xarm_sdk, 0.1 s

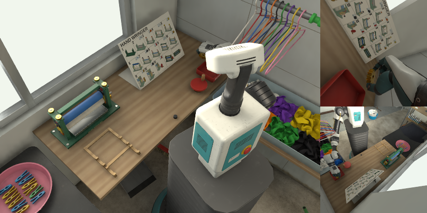R 605 -445 105, 38 -27 -88, 87 42 25, 24, tips 16 19 124, 16 72 125, 6 44 63, -10 42 56, -22 41 51. Base. Camera -351 495 1255, 52 -34 -78, -55 -84 0
arm.set_servo_cartesian([605.4, -444.8, 104.6, 164.3, 23.6, 109.5])
arm.set_gripper_position(213)
arm.move_thumb(15.5, 19.2, 124.2)
arm.move_index(15.9, 72.2, 125.2)
arm.move_middle(6.4, 44.3, 63.2)
arm.move_ring(-10.1, 41.6, 56.5)
arm.move_little(-21.8, 41.3, 51.0)
base.move(0.0, 0.0, 0.0)

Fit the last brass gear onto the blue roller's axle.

arm.set_servo_cartesian([621.0, -381.1, 119.5, 159.9, 14.2, 110.0])
arm.set_gripper_position(79)
arm.move_thumb(16.5, 45.0, 117.2)
arm.move_index(18.8, 47.0, 117.6)
arm.move_middle(6.5, 44.9, 62.6)
arm.move_ring(-9.8, 43.4, 55.6)
arm.move_little(-21.2, 40.9, 51.3)
base.move(-0.1, 0.1, 0.0)
